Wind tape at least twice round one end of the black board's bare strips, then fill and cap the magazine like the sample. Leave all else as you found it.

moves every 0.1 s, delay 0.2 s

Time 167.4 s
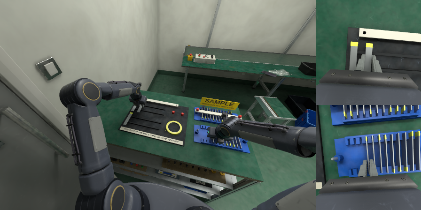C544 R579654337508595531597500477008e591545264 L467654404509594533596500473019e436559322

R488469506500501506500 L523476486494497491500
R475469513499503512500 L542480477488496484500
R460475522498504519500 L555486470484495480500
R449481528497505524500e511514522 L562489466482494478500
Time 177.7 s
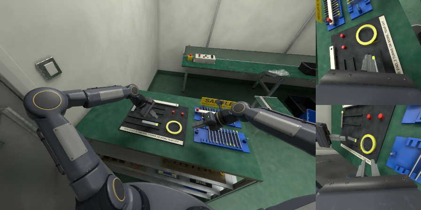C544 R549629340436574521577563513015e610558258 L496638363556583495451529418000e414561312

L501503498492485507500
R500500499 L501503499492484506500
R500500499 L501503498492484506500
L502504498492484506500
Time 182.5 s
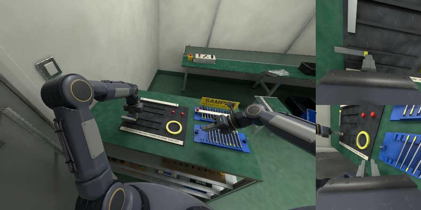C544 R558628335436574521577563513015e611556252 L461650372500600500599500486005e438549310

L483495504500452500500
L483495504500452500500
L482495504500453500500
L483496504500456500500
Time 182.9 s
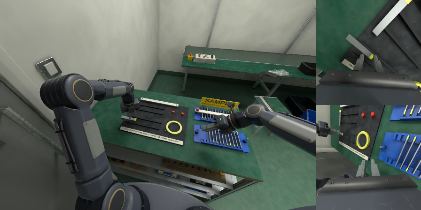C544 R558629335436574521577563513015e611556252 L455649374500600500589500546027e439548310

L486497503500461500500
L490497502500472500500
L493498501500482500500
L496499500500490500500
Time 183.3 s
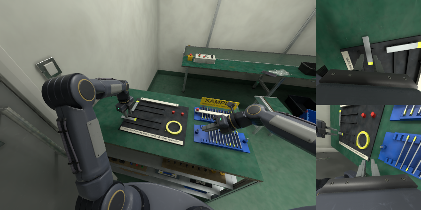C544 R558629335436574521577563513015e611556252 L448648376500600500546500589027e441548310

L498499500500494501500
L499499500
L499499499501499500500
hold
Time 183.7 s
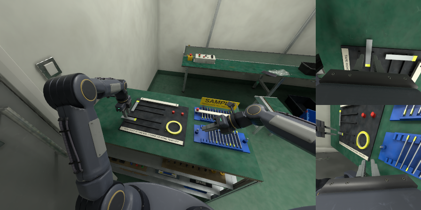C544 R558629335436574521577563513015e611556252 L446647377500600500528500596027e442548310

hold
hold
L492505502
L484511504500499500500
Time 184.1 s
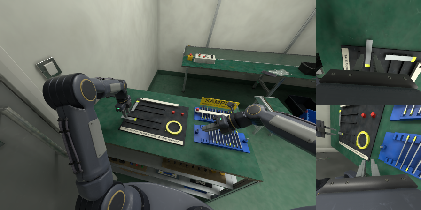C544 R558629335436574521577563513015e611556252 L446647377500600500527500596027e441547309

L480515504
L482515504
L488515503500500500500
L495514501500500500473
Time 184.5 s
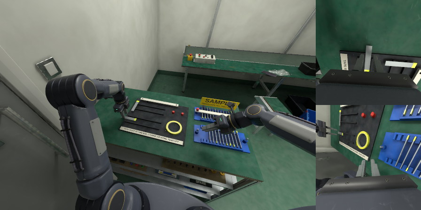C544 R558629335436574521577563513015e611556252 L441651378500600500526500597027e440549312

L499509499
hold
hold
hold
